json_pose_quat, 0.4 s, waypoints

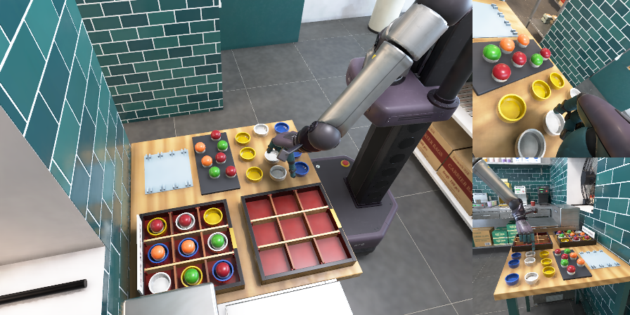R 443 221 73, 0 0 -100, 45 -89 0, 71, tips 15 -12 123, 16 104 124, 6 43 76, -10 40 67, -22 38 63. Base. Camera 659 815 831, -8 -64 -77, -99 13 0
{"arm": {"position": [0.443, 0.221, 0.073], "rotation": [0.001, -0.973, -0.231, 0.001], "gripper": 0.071, "thumb": [0.015, -0.012, 0.123], "index": [0.016, 0.104, 0.124], "middle": [0.006, 0.043, 0.076], "ring": [-0.010, 0.040, 0.067], "little": [-0.022, 0.038, 0.063]}, "base": [0.000, 0.000, 0.000]}

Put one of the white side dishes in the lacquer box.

{"arm": {"rotation": [0.000, -0.973, -0.230, 0.000], "gripper": 0.050, "thumb": [0.015, 0.001, 0.125], "index": [0.015, 0.089, 0.125], "middle": [0.006, 0.043, 0.075], "ring": [-0.011, 0.040, 0.067], "little": [-0.021, 0.039, 0.060]}, "base": [0.000, 0.000, -0.001]}
